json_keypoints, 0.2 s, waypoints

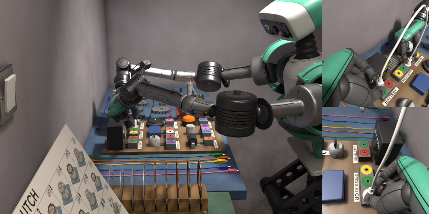R 611 -224 47, -38 15 -91, 44 90 -4, 1, tips 19 33 124, 16 53 125, 6 45 63, -10 43 56, -22 42 51. L 601 -39 130, -31 -56 -76, -87 49 0, 1, tips 16 -36 124, 16 -59 126, 7 -44 66, -10 -42 58, -21 -40 53. Base. Camera 489 1377 591, 1 -96 -29, -100 -1 -2
{"right": {"points": [657.3, -242.2, 156.0, 606.6, -233.9, 47.0, 615.9, -214.9, 46.2], "thumb": [18.6, 33.2, 124.2], "index": [16.5, 53.4, 125.4], "middle": [6.5, 45.4, 62.6], "ring": [-9.9, 43.0, 55.9], "little": [-22.0, 42.2, 51.0]}, "left": {"points": [638.4, 28.5, 221.4, 591.6, -34.2, 129.7, 609.7, -44.3, 129.8], "thumb": [16.0, -35.7, 124.0], "index": [15.7, -58.8, 125.9], "middle": [6.8, -44.1, 65.9], "ring": [-9.6, -41.9, 58.3], "little": [-21.3, -40.5, 52.7]}, "base": [0.0, 0.0, 0.000]}

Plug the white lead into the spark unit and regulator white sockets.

{"right": {"points": [655.5, -242.7, 147.7, 605.1, -234.4, 38.6, 614.0, -216.5, 37.7], "thumb": [18.6, 51.2, 118.2], "index": [19.5, 36.4, 118.4], "middle": [6.5, 45.4, 62.5], "ring": [-10.0, 43.1, 55.5], "little": [-21.7, 42.2, 51.1]}, "left": {"points": [640.0, 27.5, 220.4, 593.4, -35.2, 128.8, 610.8, -44.9, 128.8], "thumb": [16.3, -40.4, 122.7], "index": [16.6, -52.4, 124.0], "middle": [6.8, -44.1, 65.6], "ring": [-9.7, -42.4, 57.8], "little": [-21.0, -40.5, 52.8]}}
